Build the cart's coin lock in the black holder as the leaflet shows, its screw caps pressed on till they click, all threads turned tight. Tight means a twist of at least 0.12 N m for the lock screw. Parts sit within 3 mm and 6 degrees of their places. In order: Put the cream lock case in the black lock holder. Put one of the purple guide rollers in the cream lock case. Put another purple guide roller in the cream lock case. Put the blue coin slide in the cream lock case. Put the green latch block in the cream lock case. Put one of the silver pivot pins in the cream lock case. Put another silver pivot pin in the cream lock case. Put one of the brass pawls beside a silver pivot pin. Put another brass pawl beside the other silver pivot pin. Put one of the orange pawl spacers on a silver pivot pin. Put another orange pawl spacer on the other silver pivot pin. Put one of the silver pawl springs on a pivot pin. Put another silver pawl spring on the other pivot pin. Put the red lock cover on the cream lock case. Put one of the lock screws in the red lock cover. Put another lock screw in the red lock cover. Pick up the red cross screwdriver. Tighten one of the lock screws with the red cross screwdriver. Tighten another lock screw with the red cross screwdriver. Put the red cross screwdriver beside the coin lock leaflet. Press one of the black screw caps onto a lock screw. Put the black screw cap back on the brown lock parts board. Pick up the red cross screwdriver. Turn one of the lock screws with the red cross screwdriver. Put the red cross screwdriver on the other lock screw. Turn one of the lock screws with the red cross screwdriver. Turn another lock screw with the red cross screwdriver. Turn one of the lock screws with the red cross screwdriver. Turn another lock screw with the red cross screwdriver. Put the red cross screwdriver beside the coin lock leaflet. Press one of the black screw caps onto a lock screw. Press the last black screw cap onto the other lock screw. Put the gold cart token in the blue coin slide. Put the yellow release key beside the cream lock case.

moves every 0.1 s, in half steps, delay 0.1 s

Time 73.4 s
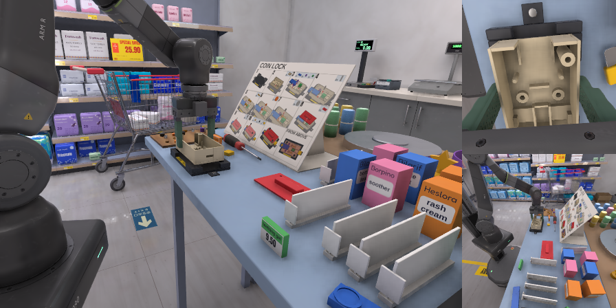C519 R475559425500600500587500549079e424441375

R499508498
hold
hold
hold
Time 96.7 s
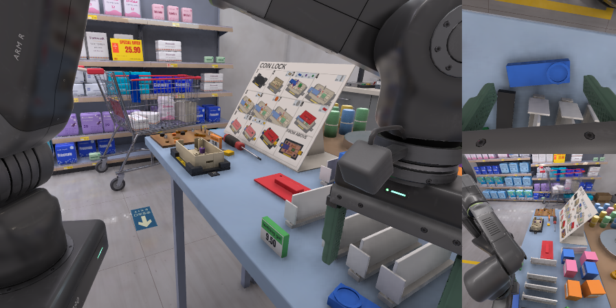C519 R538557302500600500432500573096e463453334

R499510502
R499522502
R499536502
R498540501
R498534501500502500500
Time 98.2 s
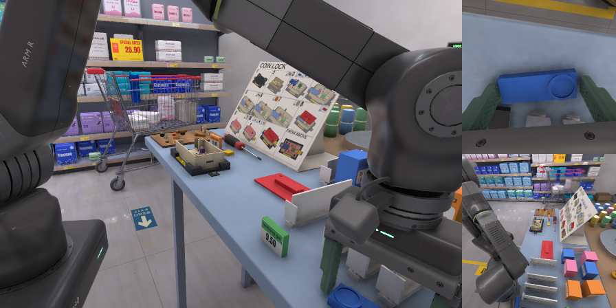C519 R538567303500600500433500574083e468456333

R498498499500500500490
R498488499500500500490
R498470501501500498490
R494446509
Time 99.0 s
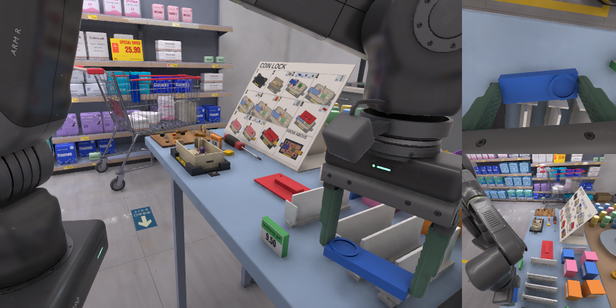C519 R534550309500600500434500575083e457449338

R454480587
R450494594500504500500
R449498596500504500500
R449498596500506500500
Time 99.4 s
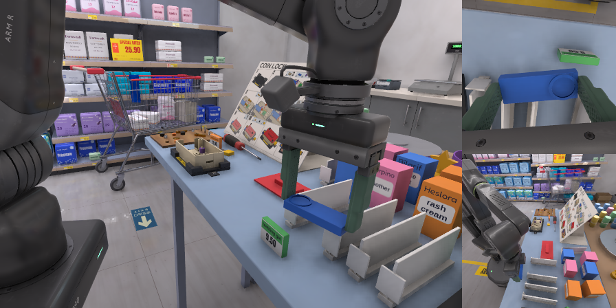C519 R524548329501600500436501577083e445443346

R449498596502506501500
R447500596502504501500
R448500594502504501500
R450498594502506501500
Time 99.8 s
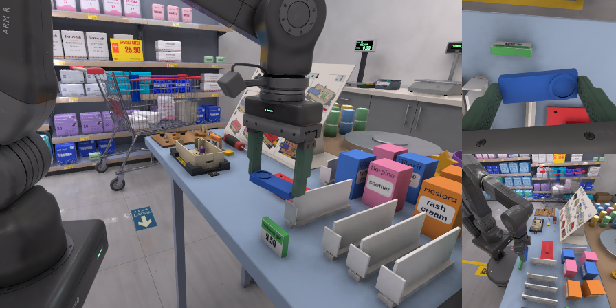C519 R514548349501600500439501579083e435440351

R451498597502506501500
R449498596500506500500
R450500594500506500500
R450498594502506501500
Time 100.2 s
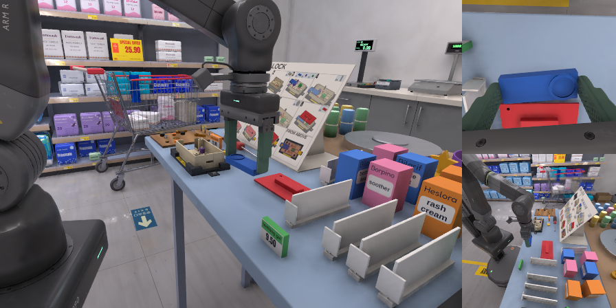C519 R503548369501600499443501582083e427438355

R450498594502504501500
R449500596502504501500
R451500597502506501500
R452498595502506501500
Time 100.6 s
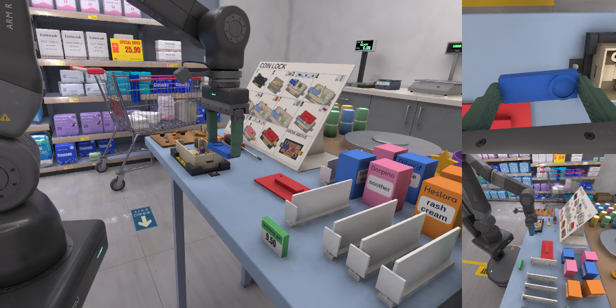C519 R492548390501600500446501584083e422438358

R452498595502504501500
R451498597502504501500
R451500597501504502500
R452500595501504502500
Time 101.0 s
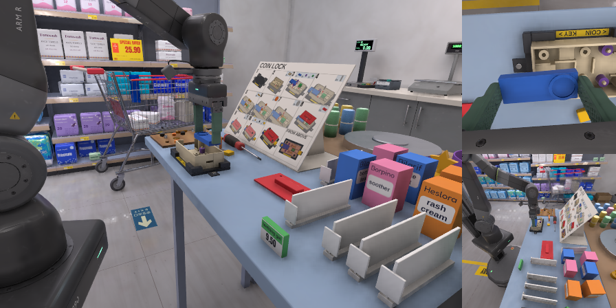C519 R482548410500600500449500586083e420438363

R452500595500504500500
R455504591500504500500
R460514580
R472522559502502501500
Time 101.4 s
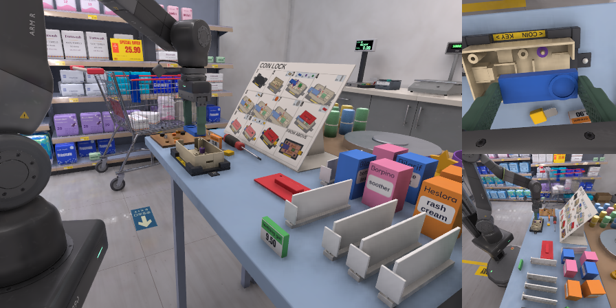C519 R472549429500600499451501587083e420440372

R483528531
R493522511
hold
R501502498
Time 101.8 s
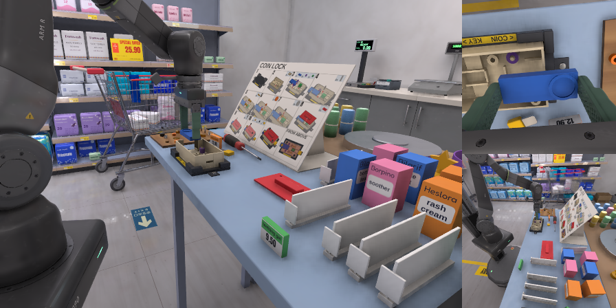C519 R470554434500600500452500588083e421441376

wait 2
R501498498
hold
R501498496
R502498494
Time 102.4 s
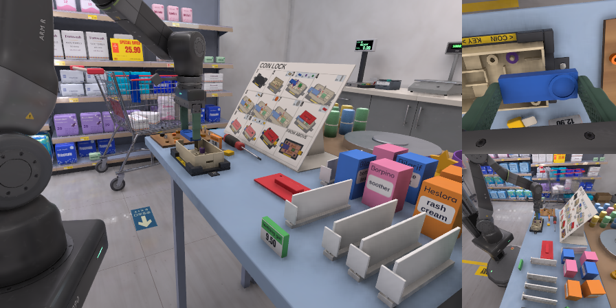C519 R470554434500600500452500588083e421441376

hold
hold
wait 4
R499504498
R499510498
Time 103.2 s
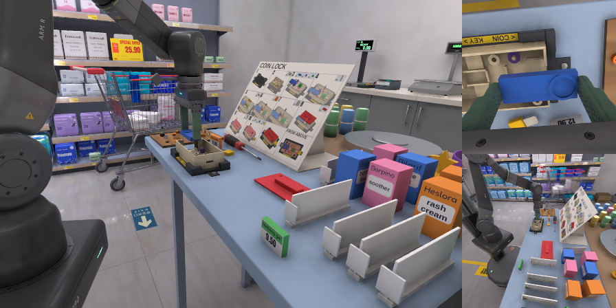C519 R470554433500600500452500588083e421441376

R499516498
R499522498
R501526498
R501526498
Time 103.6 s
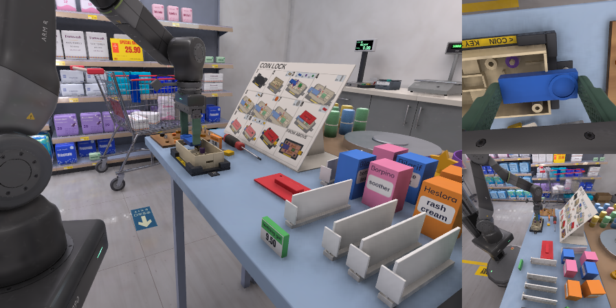C519 R470559433500600500452500588083e423442378

R501524498
R499522498
R499514498
hold
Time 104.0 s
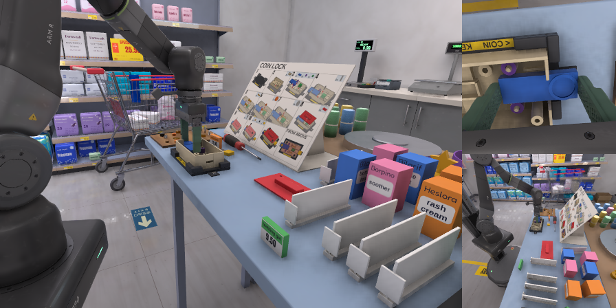C519 R470563433500600500452500588083e424443381

hold
hold
R501500498500500500510
R501500498500500500506
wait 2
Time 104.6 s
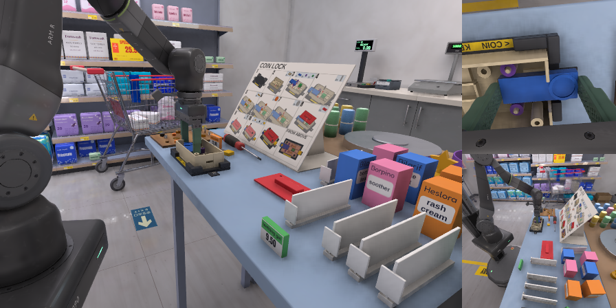C519 R470564433500600500452500588088e424443381

hold
hold
R499488498
R499472498
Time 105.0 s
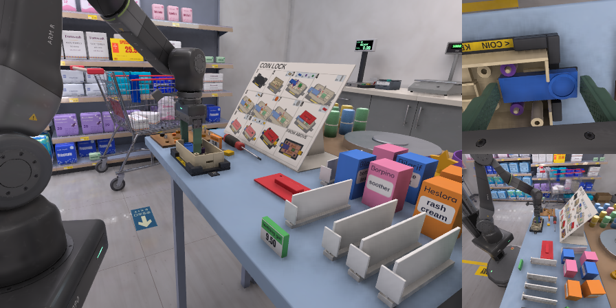C519 R470563433500600500452500588089e424443381

R498462499
R501462498
R501470498
hold
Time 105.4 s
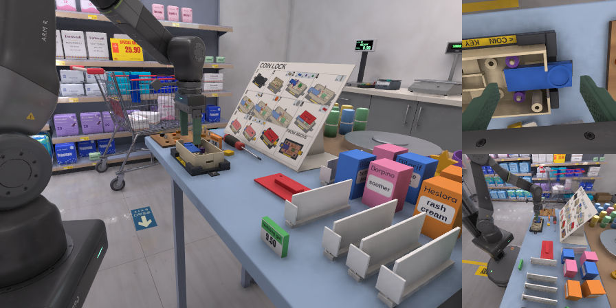C519 R470556433500600500452500588089e422442377

hold
hold
hold
R504482493500498500460
R513466483500498500460
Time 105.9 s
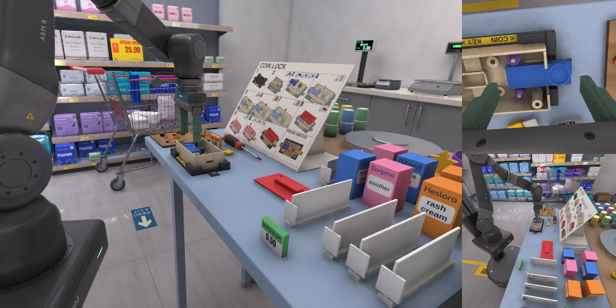C519 R470554433500600500451500587089e421441376

R530464458502498501460
R548472436500496500500
R561484421500496500460
R564494416500496500480
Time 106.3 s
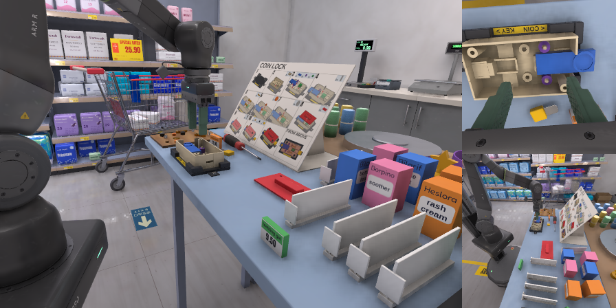C519 R480548421500600500449500586049e422440369

R567498412500494500500
R568498411498492499500
R570500411499494498500
R570500411499494498500
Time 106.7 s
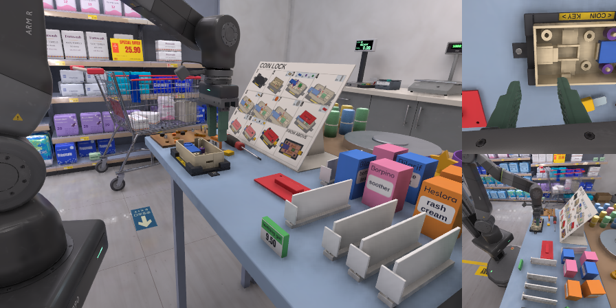C519 R494548403500600500445500584040e426439364

R568500411498492499500
R568500411498492499500
R569500413500492500500
R569500413501492498500
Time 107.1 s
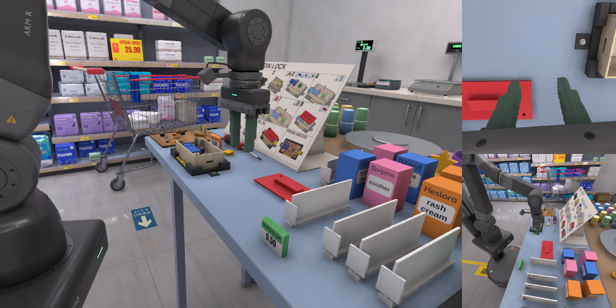C519 R509548384499600501440499580040e434441361

R570498411499492498500
R568498411498492499500
R567500412498492499500
R567500412498492499500
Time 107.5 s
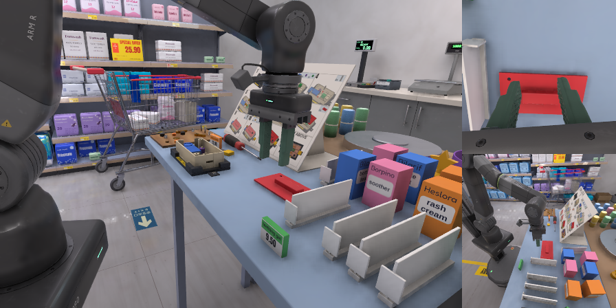C519 R524548365500600500436500577040e444443358

R567498412498492499500
R567498412501492498500
R567500414501492498500
R565500414498492499500
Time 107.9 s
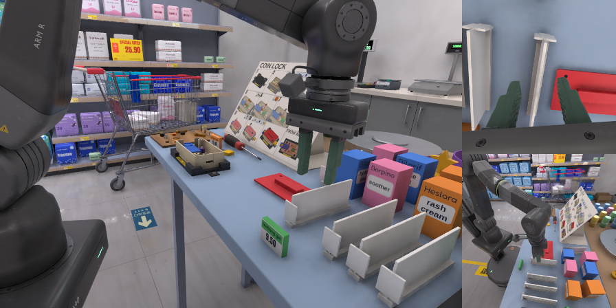C519 R538548347500600501431499573040e456448352

R567498412498492499500
R567498412501494498500
R565498414501494498500
R565498414498494499500
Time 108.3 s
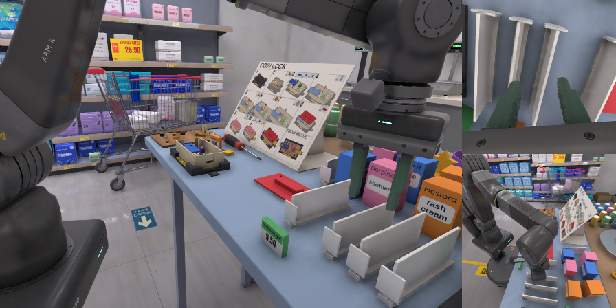C519 R553548328500600501427499569040e468456345

R567498414498494499500
R567500414498494499500
R564500416501494498500
R561498421501496498500
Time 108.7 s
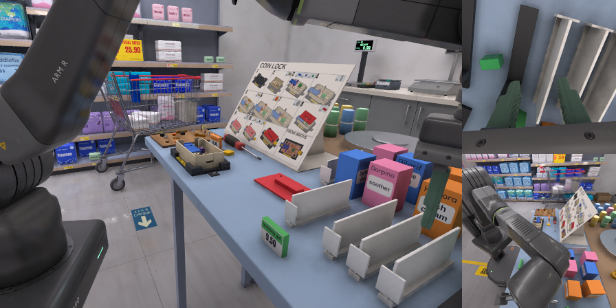C519 R567548309500600500424499565040e481468336

R546498438
R529498460498498499500
R513498481
hold
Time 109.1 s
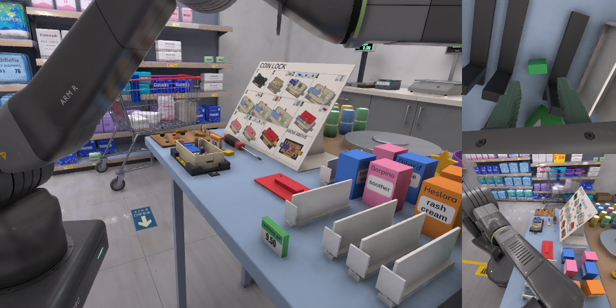C519 R575548299500600500423500564040e489477331

hold
hold
hold
hold
R497496505
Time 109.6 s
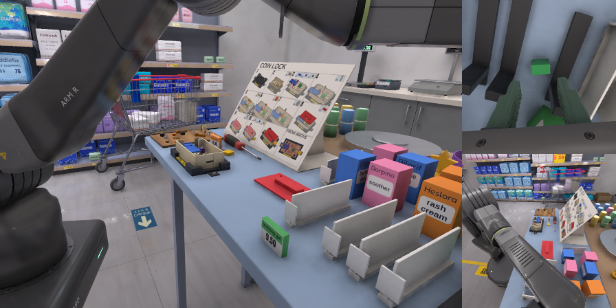C519 R575548299500600500423500564040e489477331

hold
R497498505
hold
R498498501
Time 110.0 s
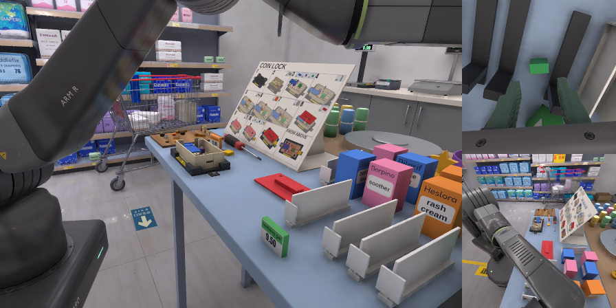C519 R575548300500600500423500564040e488476332

hold
R498512501
R498530501500502500500
R498550501500504500500
R498562501500506500500
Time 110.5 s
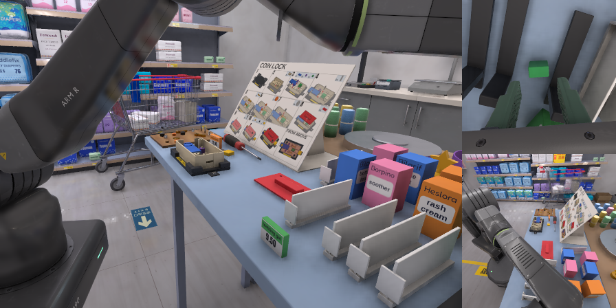C519 R575554300500600500424500565040e489477331

R498556501
R499538502
R498518501
R498506501
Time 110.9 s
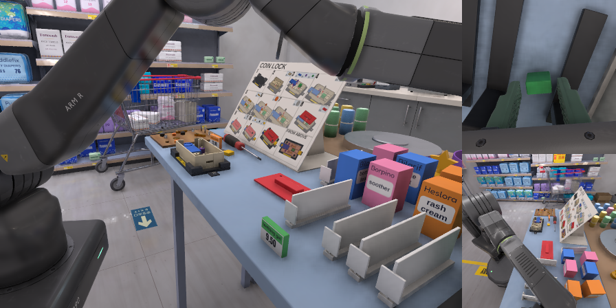C519 R575563300500600500425500567040e491480331

hold
hold
R498498501500500500460
hold
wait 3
